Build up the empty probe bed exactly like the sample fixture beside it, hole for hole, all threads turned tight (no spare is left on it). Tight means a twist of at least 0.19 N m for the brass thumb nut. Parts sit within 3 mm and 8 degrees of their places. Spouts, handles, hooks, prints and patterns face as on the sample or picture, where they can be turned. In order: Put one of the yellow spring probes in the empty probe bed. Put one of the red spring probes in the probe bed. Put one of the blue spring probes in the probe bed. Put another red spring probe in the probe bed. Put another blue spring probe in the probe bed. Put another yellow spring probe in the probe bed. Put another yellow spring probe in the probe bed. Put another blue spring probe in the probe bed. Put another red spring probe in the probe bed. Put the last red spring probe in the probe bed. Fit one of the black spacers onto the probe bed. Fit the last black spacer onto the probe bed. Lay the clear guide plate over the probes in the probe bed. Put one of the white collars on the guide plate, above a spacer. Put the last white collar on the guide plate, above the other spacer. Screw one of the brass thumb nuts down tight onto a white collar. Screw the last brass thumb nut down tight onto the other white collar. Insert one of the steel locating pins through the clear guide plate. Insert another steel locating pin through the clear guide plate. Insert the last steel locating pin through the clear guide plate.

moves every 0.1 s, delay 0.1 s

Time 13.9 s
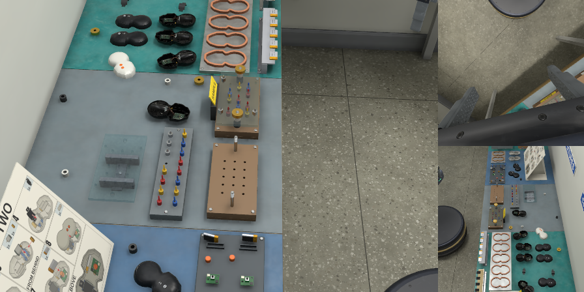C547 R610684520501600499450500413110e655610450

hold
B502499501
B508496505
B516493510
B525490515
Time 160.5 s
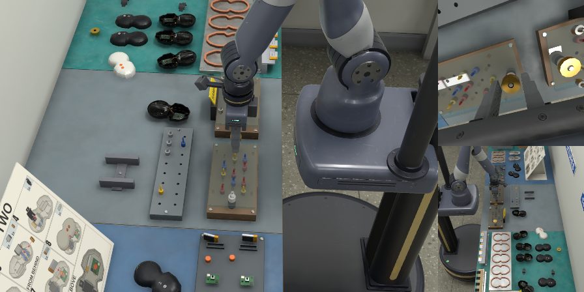C547 R510753494500600500503500600029e539615498

hold
R500500501500503500500
R500500501500517500500
R500500501500533500500
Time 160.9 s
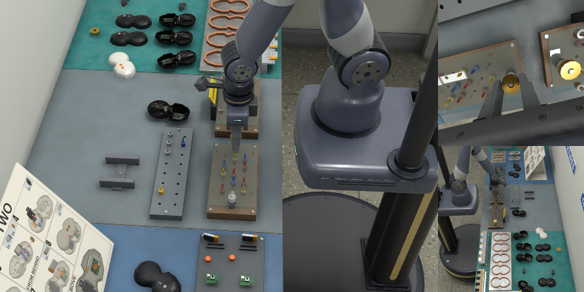C547 R510753494500600500505500600027e539615498

R500500501500547500500
R500500501500555500500
R500500501499558500500
R500500501499560500500
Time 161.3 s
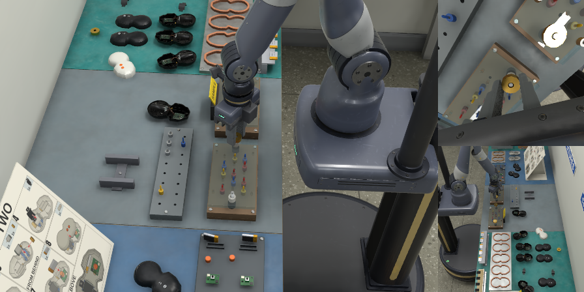C547 R510754494500600500569500572027e539615498

R500500501499561500500
R500500501500560500500
R500500501500560500500
R500500501500560500500
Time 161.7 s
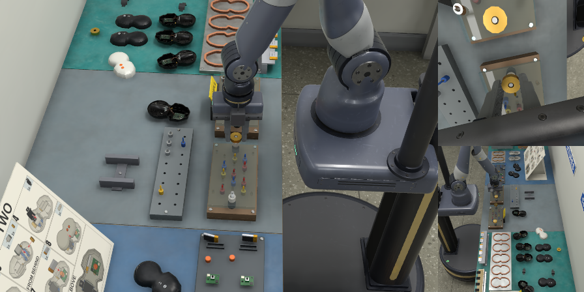C547 R510754494500600500600500502027e539615498

R500500501499560500500
R500500501499560500500
R500500501500560500500
R500500501500560500500
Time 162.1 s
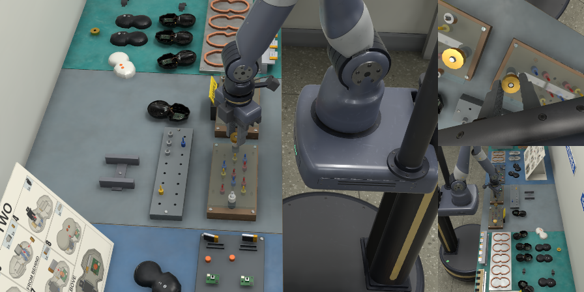C547 R509754494500600500555500416027e539615498

R500500501499560500500
R500500501499559500500
R500500501499560500500
R500500501499560500500
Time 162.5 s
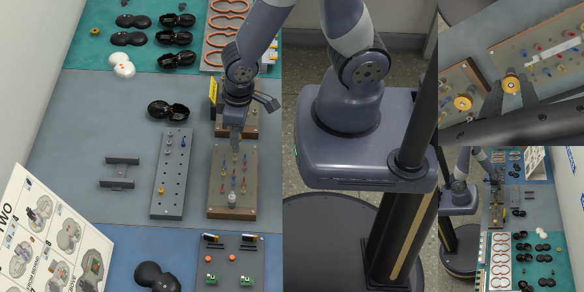C547 R509754494500600500469500405027e539615498

R500500501499560500500
R500500501499560500500
R500500501500559500500
R500500501500560500500
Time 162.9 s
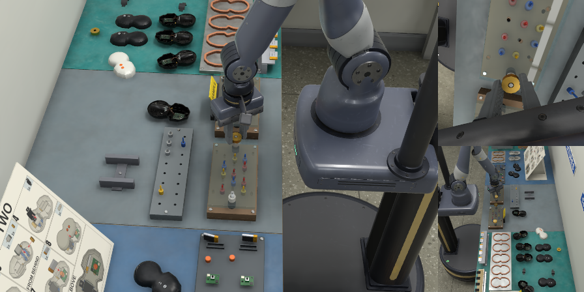C547 R510754494501600500406501465027e538616498

R500500501500559501500
R500500501500560500500
R500500501500559500500
R500500501500559501500
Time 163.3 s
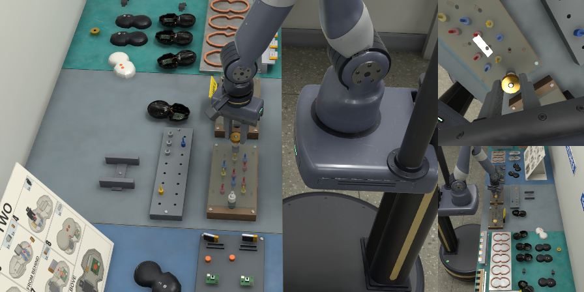C547 R510754494501600500414500551027e538616498

R500500501500551500500
R500500501500540500500
R500500501500525500500
hold
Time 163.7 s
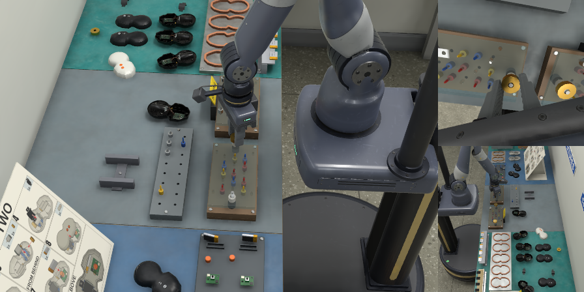C547 R510754494501600500463500593027e538616498

hold
hold
R500500501500499501510
R500500501500499501507
R500500501500500500500
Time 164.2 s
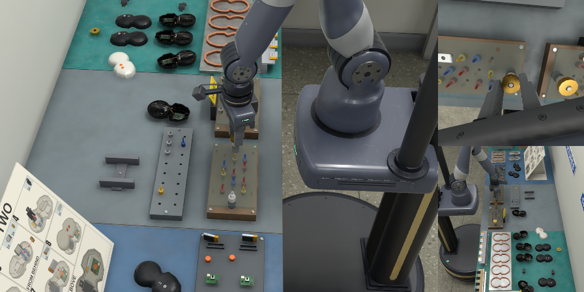C547 R510754494500600500470500595027e538616498

hold
R501499500500491500500
R501499500500475500500
R501500500500459500500
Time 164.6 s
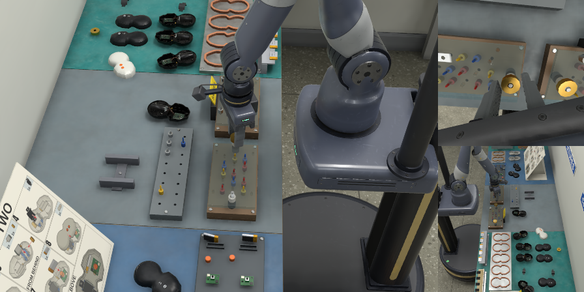C547 R509754494500600500465500594034e538616498

R500500501500448500500
R500500501500443500500
R500499501500440500500
R501500500500440500500
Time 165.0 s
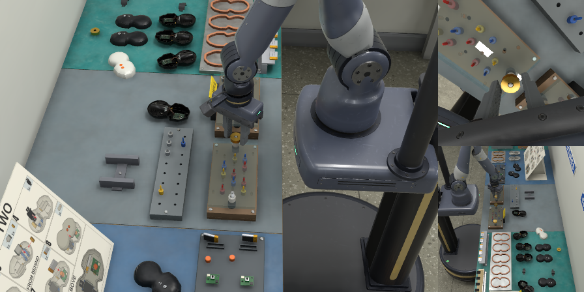C547 R509754494500600500412500547034e538616498

R501500500501440500500
R500500501501441500500
R500499501500440500500
R500499500500440500500
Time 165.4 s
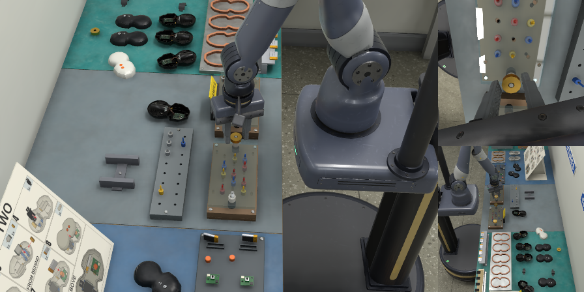C547 R510754494500600501408501461034e538616498

R500500500500441500500
R500500500500440500500
R500500501500440500500
R501500501500440500500
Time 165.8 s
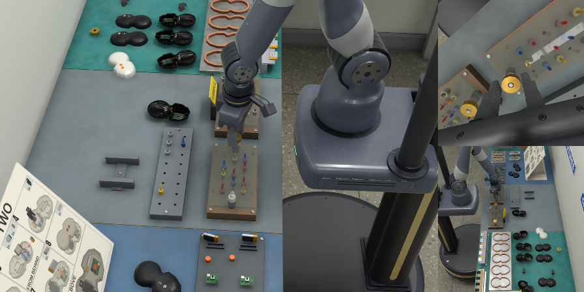C547 R509754494500600500473500404034e538616498

R501500501500440500500
R500499500500440500500
R500499500501440501500
R500500501501441501500
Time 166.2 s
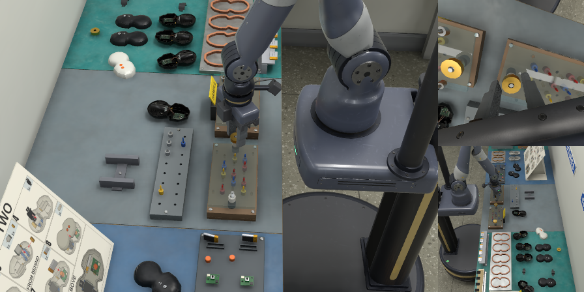C547 R509754494500600499559500419034e538615498

R501500501500441500500
R500500500500441500500
R500500500501441500500
R501500501501441500500
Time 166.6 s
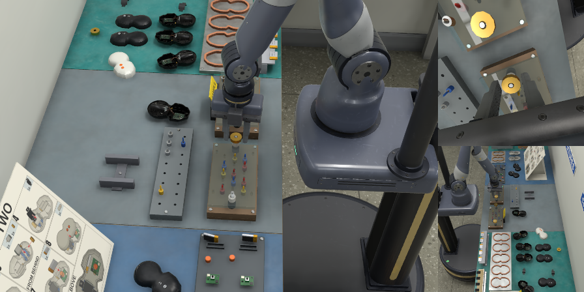C547 R509754494500600499600500495034e538615498

R501499501500440500500
R501499501500440500500
R500500500500439500500
R500500500500445500500
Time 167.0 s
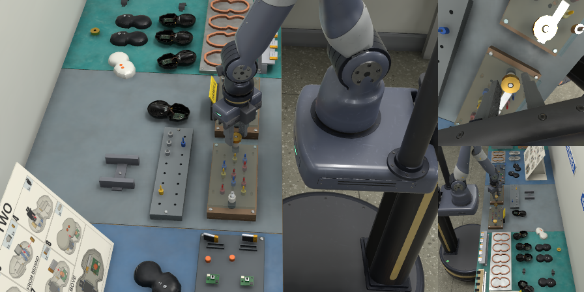C547 R510754494500600500574500567034e538615498

R500500501500453500500
R501499501500467501466
R501499500500484501500
R501500500500496500500
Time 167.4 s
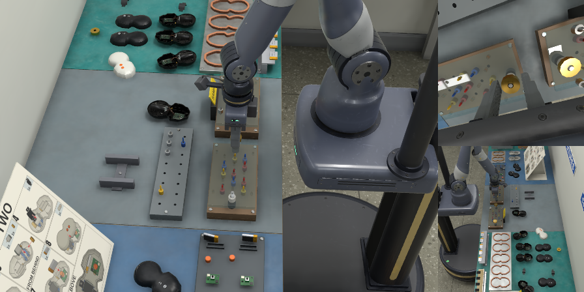C547 R510754494500600500504500600032e538616498

R500500501
hold
hold
R500500501500509500500
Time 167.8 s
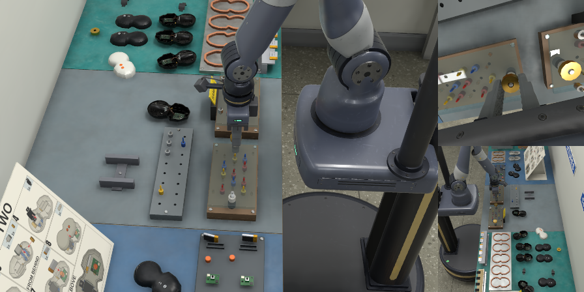C547 R510754494500600500500500600025e538615498

R500500501500525500500
R500500501500541500500
R500500501500552500500
R500500501500557500500
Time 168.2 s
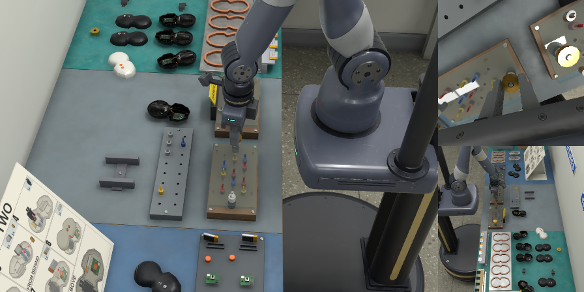C547 R510754494500600500534500594025e538615498

R500500501500560500500
R500500501499560500500
R500500501499560500500
R500500501500560500500
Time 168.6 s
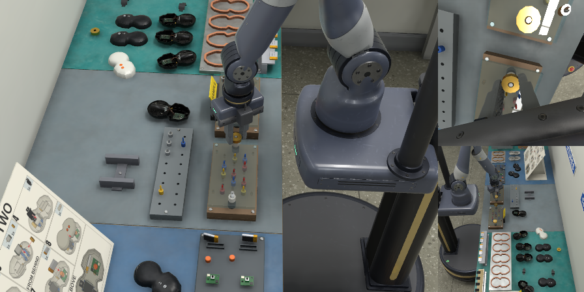C547 R510754494500600500589500545025e538615498

R500500501500561500500
R500500501500561500500
R500500501499560500500
R501500501499560500500
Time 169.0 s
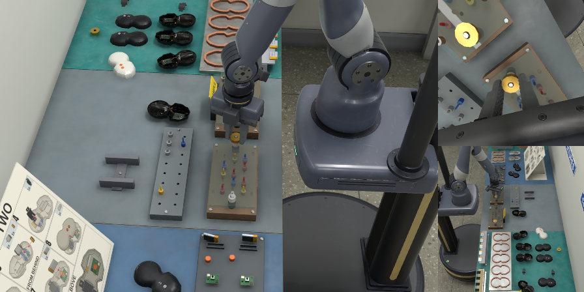C547 R509754494500600500585500448025e538616498

R501500501499559500500
R501500501499559500500
R501500501499560500500
R501500501499560500500
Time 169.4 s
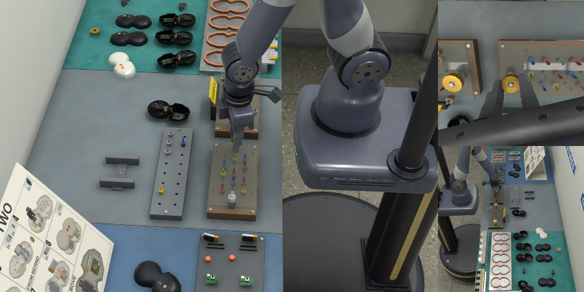C547 R509754494499600500512500401025e538615498

R501500501499559500500
R501500501499560500500
R501500501499560500500
R501500501499559500500
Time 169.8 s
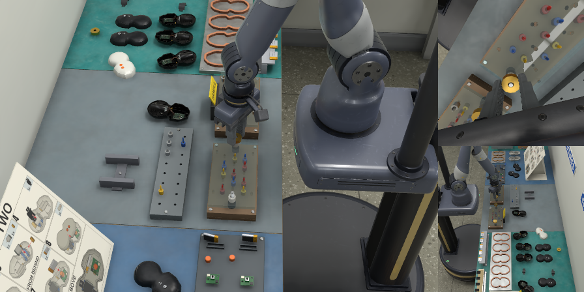C547 R509754494500600501430500428025e538616498

R501500500499560500500
R501500500499561500500
R500500500499561500500
R500500500499560500500
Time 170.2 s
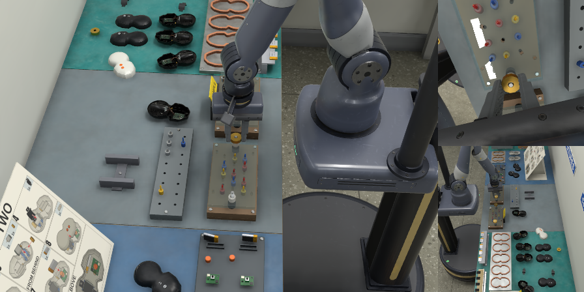C547 R510754494500600501400500509025e538616498

R500500500499559500500
R500500500499554500500
R500500501500548500500
R500500501500533500500
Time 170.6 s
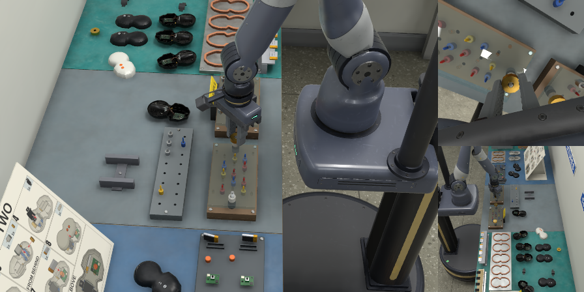C547 R510754494500600500443500582025e538616498

R500500501500516500500
hold
hold
R500500501500499500510
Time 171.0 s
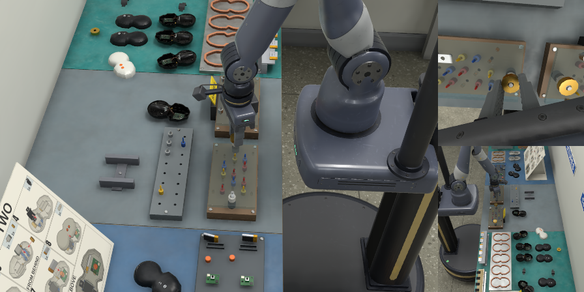C547 R510754494500600500470500596025e538616498

R500500501500499500509
hold
hold
R501500500500497500500
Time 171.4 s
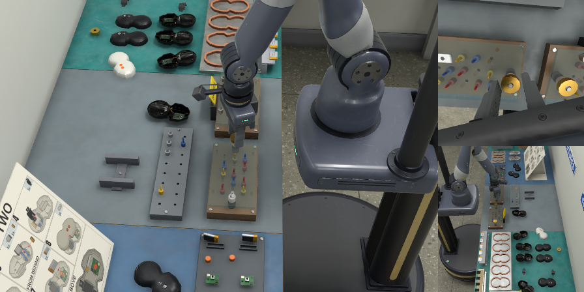C547 R510754494500600500470500595034e538616498

R501500500500483500500
R500500500500467500500
R500500501500453500500
R500499501500445500500
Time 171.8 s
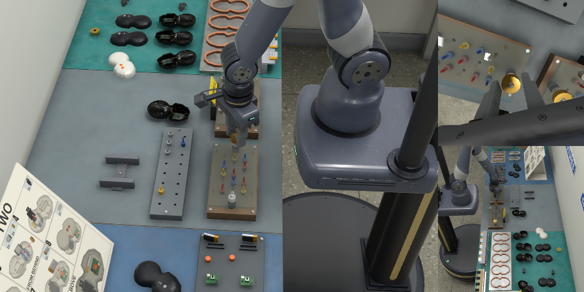C547 R509754494500600500440500580034e538616498

R501499501500441500500
R500500500500440500500
R500500500500440500500
R500500500500441500500
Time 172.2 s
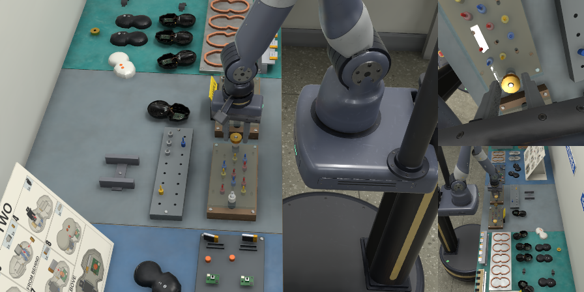C547 R509754494500600500400500504034e538616498

R501499501500440500500
R501499501500441500500
R500500500500441501500
R500500500500440501500
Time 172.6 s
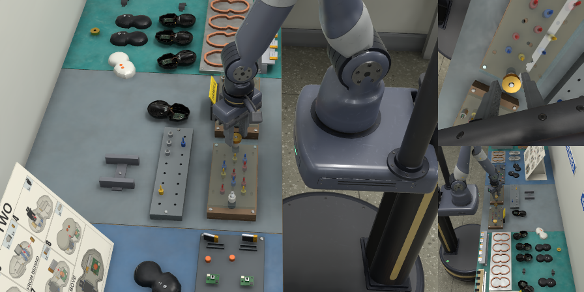C547 R510754494500600500426500433034e538616498

R500500501501440500500
R500500501501439500500
R500500500500441500500
R501499500500441500500
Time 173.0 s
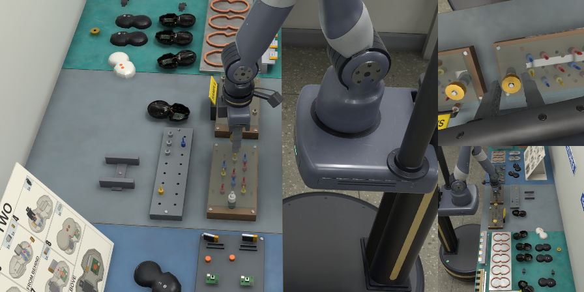C547 R509754494500600500518500402034e538616498

R501499501501440500500
R500500501501440500500
R500500500500440500500
R500500500500441500500
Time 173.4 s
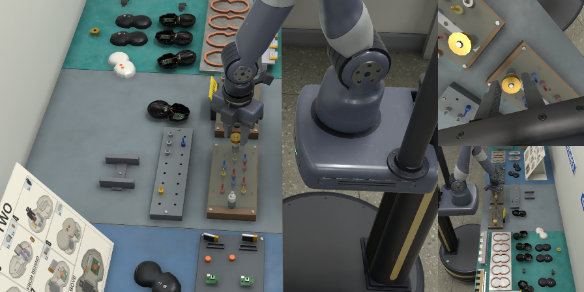C547 R509754494500600500588500453034e538616498

R501500501500440500500
R501500501500440500500
R500499501500440501500
R500499500500441501500
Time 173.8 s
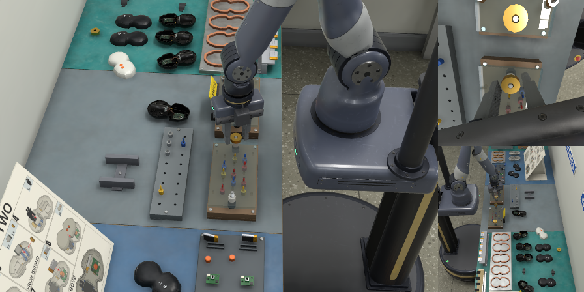C547 R510754494501600499592500539034e538616498

R501500500501439500500
R500500501501441500500
R500500501500450500500
R501499500500460500466
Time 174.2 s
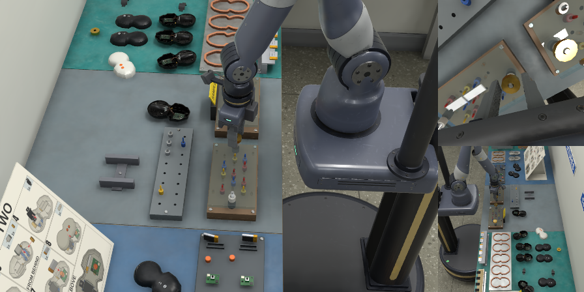C547 R509754494501600500529500596034e538616498

R501499500500477500500
R500500501500491500500
R500500501
R500500501500503500500
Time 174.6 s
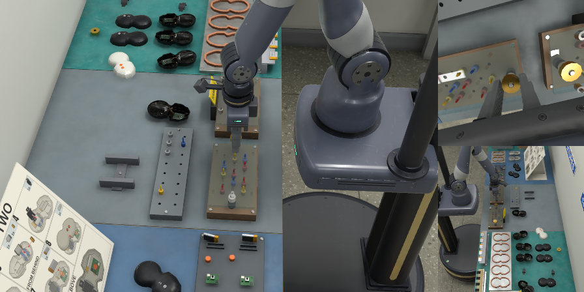C547 R510754494501600500499500600027e538616498

R500500501500517500500
R500500501500533500500
R500500501499548500500
R500500501499556500500
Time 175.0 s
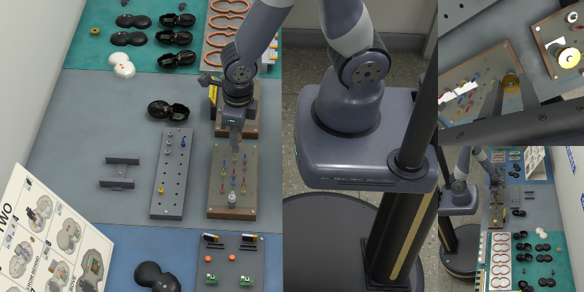C547 R510754494501600500524500597027e538616498

R500500501500560500500
R500500501500560500500
R500500501500559500500
R500500501500559500500
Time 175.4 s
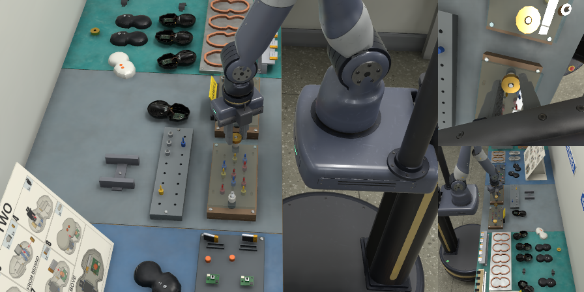C547 R510754494500600500594500535027e538616498

R500500501500561500500
R500500501500560500500
R500500501499560500500
R500500501499560500500
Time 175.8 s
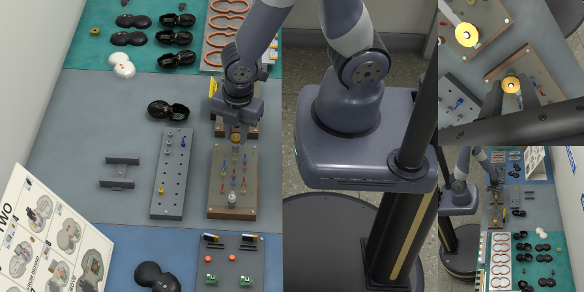C547 R510754494500600500586500448027e538616498

R500500501500560500500
R500500501500559500500
R500500501500559500500
R500500501499559500500
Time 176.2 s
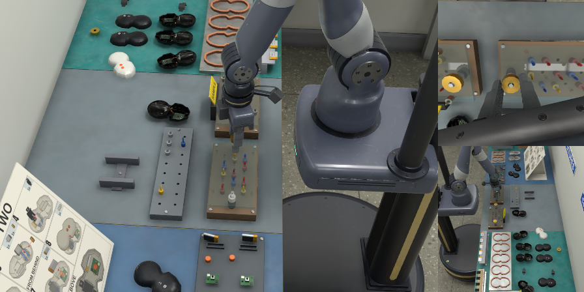C547 R509754494500600500524500403027e538616498

R500500501499559500500
R500500501499560500500
R500500501500561500500
R500500501500560500500
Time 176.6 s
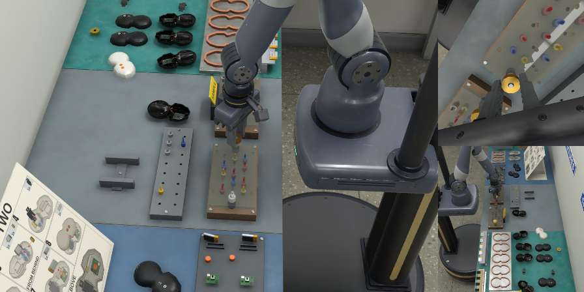C547 R509754494500600500431500428027e538616498

R500500501500559500500
R500500501500560500500
R500500501499560500500
R500500501499560500500
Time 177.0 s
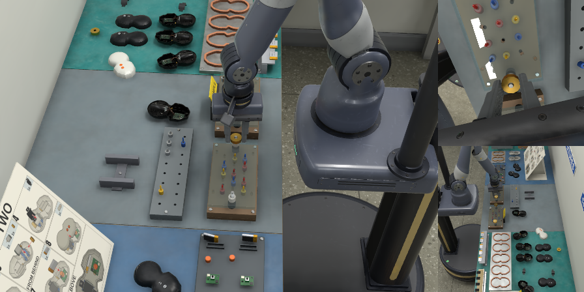C547 R510754494501600501400500510027e538616498

R500500501500559500500
R500500501500559500500
R500500501500552500500
R500500501500542500500
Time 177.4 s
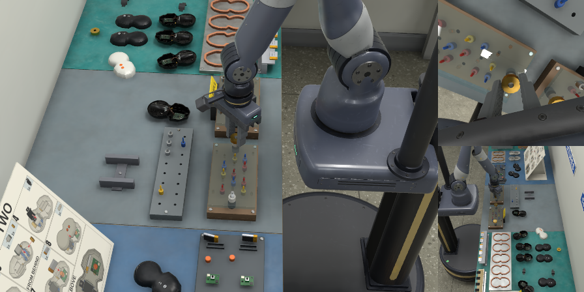C547 R510754494500600500443500582027e537616498

R500500501500523500500
R500500501500508500500
hold
hold
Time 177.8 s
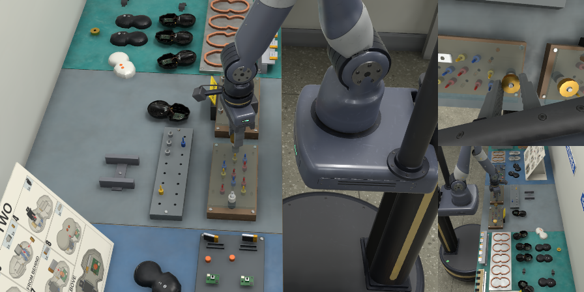C547 R510754494500600500470500595027e537616498

R500500501500499500510
R500500501500499500507
hold
hold
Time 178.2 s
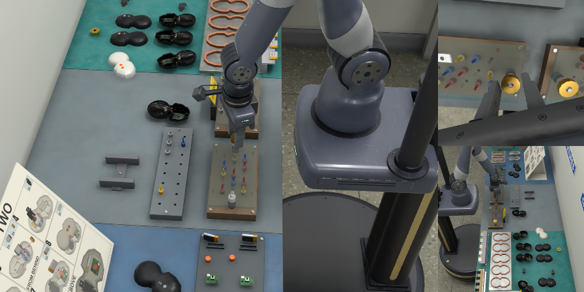C547 R509754494500600500469500595034e537616498

R501500500500497500500
R501500500500485500500
R501500500500470500500
R500499501500457500500
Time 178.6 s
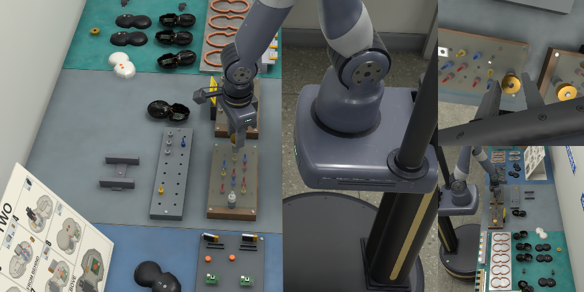C547 R510755494501600500455500589034e537616498

R500499501500450500500
R500500501500447500500
R501500500500446500500
R501500500500445500500
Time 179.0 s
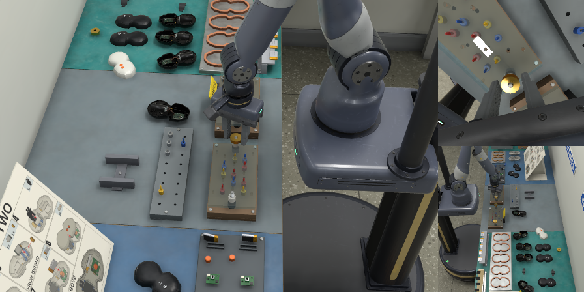C547 R509755494501600500406500534034e537616498

R500499500500446501500
R500500501500446501500
R500500501501446500500
R500500501501445500500
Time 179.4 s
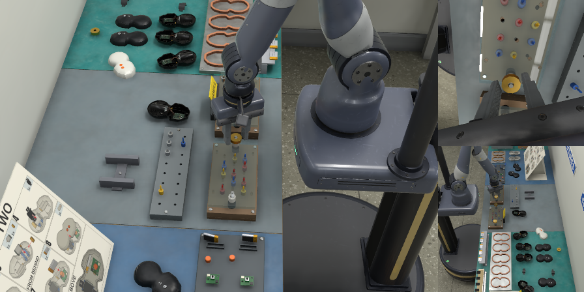C547 R510755494500600500411500454034e538616498

R500499500500445500500
R501499500500446500500
R500500500500447500500
R500500501501445500500
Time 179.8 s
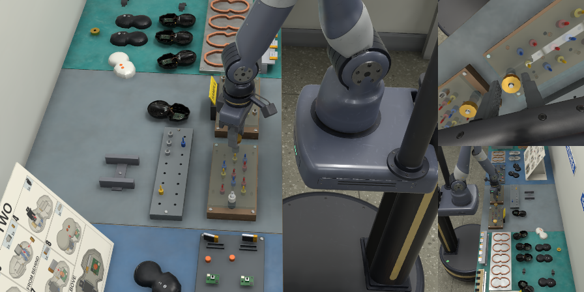C547 R510754494500600500473500404034e538616498

R500500501501447500500
R501500500500454500500
R501500500500463500466
R501499501500478500500
